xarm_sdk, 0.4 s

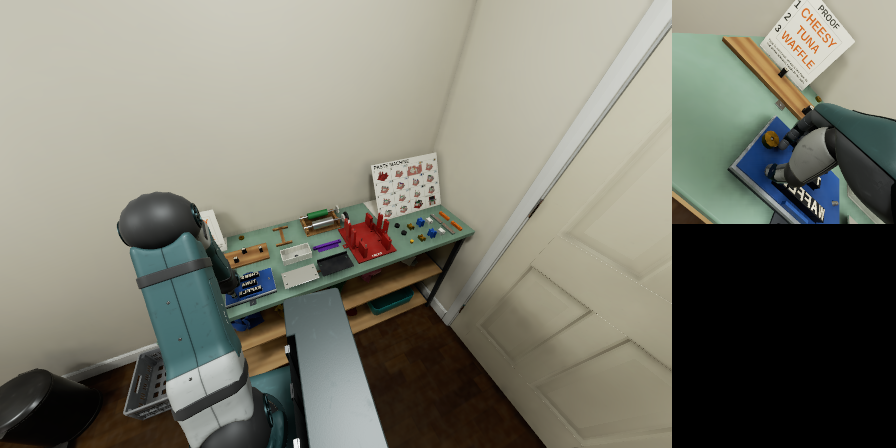R 171 -472 36, 0 -1 -100, 20 -98 1, 15, tips 16 25 125, 15 67 125, 7 43 74. Base. Head -105 41. Camera -82 92 797, -20 -73 -66, -97 26 0
arm.set_servo_cartesian([171.2, -471.6, 35.7, 179.6, 0.1, 11.6])
arm.set_gripper_position(136)
arm.move_thumb(15.5, 25.1, 124.6)
arm.move_index(15.1, 67.4, 125.1)
arm.move_middle(6.6, 43.4, 73.8)
base.move(0.0, 0.0, 0.0)
head.move(-105.1, 41.3)

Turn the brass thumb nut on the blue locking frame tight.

arm.set_servo_cartesian([180.5, -500.4, 35.7, 179.6, 0.0, 11.6])
arm.set_gripper_position(139)
arm.move_thumb(15.2, 25.9, 124.2)
arm.move_index(14.9, 68.3, 125.0)
arm.move_middle(6.5, 43.3, 73.4)
base.move(0.1, 0.0, 0.0)
